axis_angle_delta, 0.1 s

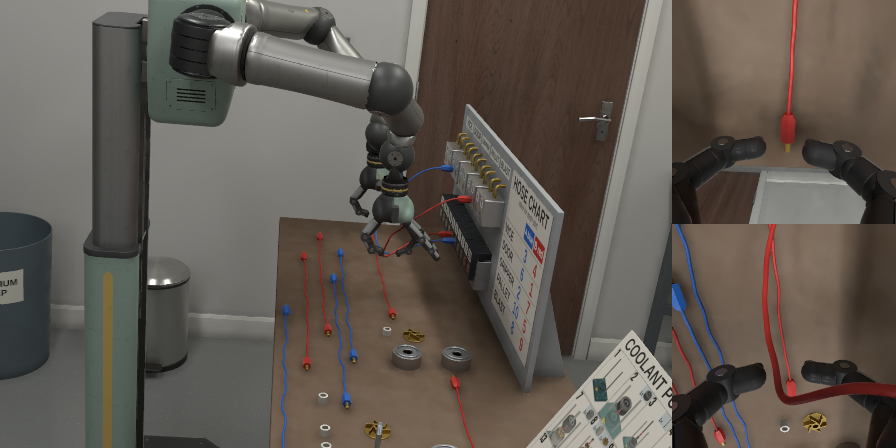R 497 -66 96, 4 -3 -100, 100 -4 4, 26, tips 0 -23 129, 23 102 129, 0 21 130, -23 102 129. L 509 341 42, 4 1 -100, -100 8 -4, 26, tips 0 23 129, 23 -102 129, 0 -21 131, -23 -102 129. Base. Camera 205 -1857 818, 9 94 -34, 99 -6 9

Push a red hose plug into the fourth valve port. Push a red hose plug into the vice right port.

right position: 0.0 0.8 -0.2; rotation: 0.79 -0.61 -0.07 0.2; gripper: 2.6; thumb: 0.0 -0.1 0.0; index: 0.0 -0.1 0.1; middle: 0.0 0.0 0.0; ring: 0.0 0.0 0.0
left position: 0.0 0.0 0.0; gripper: 2.6; thumb: 0.0 0.0 0.0; index: 0.0 0.0 0.0; middle: 0.0 0.0 0.0; ring: 0.0 0.1 0.0
base: 0.0 0.0 0.0
